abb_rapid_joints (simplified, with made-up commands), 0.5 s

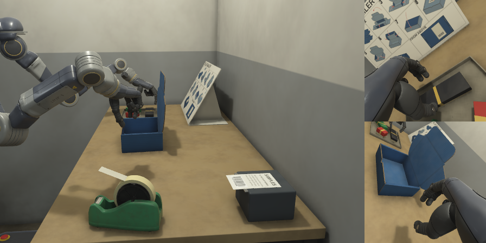R joints 36 53 -23 71 69 -94 -55, 583 -247 167, 14 22 -97, 51 82 26, 40, tips 15 19 125, 24 74 125, 6 74 126, -10 40 66, -21 39 59. L joints 23 44 8 67 17 -71 -30, 638 411 74, 14 0 -99, -99 0 -14, 54, tips 15 -12 124, 23 -81 125, 6 -81 125, -10 -40 66, -22 -39 59. Torso joints 530. Base. Camera 671 -1208 422, 8 96 -27, 100 -9 -1
T_ROB_R: MoveAbsJ [36.3,52.9,-22.8,70.8,68.6,-93.7,-54.8], v10, fine, tool0;
T_ROB_R: g_MoveTo 39.8;
T_ROB_R: Set_thumb [14.9,19.3,124.5];
T_ROB_R: Set_index [23.7,73.9,125.5];
T_ROB_R: Set_middle [6.4,74.1,125.7];
T_ROB_R: Set_ring [-9.7,40.0,66.0];
T_ROB_R: Set_little [-21.1,38.8,59.4];
T_ROB_L: MoveAbsJ [23.0,44.0,8.0,67.1,16.6,-71.2,-30.3], v10, fine, tool0;
T_ROB_L: g_MoveTo 53.8;
T_ROB_L: Set_thumb [14.6,-12.5,124.1];
T_ROB_L: Set_index [23.5,-81.1,125.4];
T_ROB_L: Set_middle [6.4,-81.4,125.0];
T_ROB_L: Set_ring [-9.9,-40.0,65.8];
T_ROB_L: Set_little [-21.5,-39.1,59.5];
Set_torso [529.7];
Set_base [0.0,0.0,0.0];

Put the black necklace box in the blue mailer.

T_ROB_R: Set_thumb [15.2,19.7,124.8];
T_ROB_R: Set_index [24.1,73.7,125.4];
T_ROB_R: Set_middle [6.5,74.0,125.7];
T_ROB_R: Set_ring [-9.7,40.1,66.2];
T_ROB_R: Set_little [-20.9,38.9,58.5];
T_ROB_L: MoveAbsJ [22.9,40.7,8.3,61.8,18.0,-63.2,-33.5], v150, fine, tool0;
T_ROB_L: g_MoveTo 54.0;
T_ROB_L: Set_thumb [14.5,-11.8,124.0];
T_ROB_L: Set_index [23.5,-81.3,125.4];
T_ROB_L: Set_middle [6.3,-81.5,124.8];
T_ROB_L: Set_ring [-9.9,-40.0,65.9];
T_ROB_L: Set_little [-21.3,-39.1,59.5];
Set_base [-0.1,-0.1,0.0];
